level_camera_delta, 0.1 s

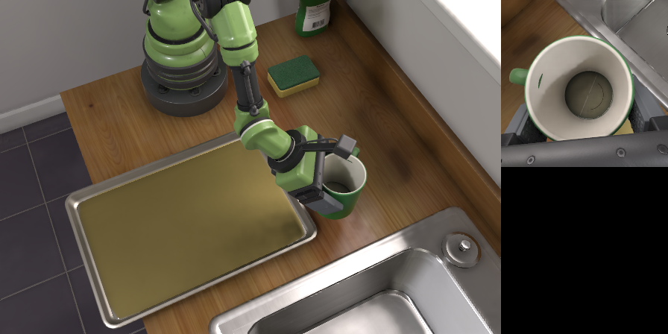R 135 741 420, 70 70 -11, -15 0 -99, 78. Camera 856, 0 85 52, 100 0 0

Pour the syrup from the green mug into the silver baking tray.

R545517509500481499490
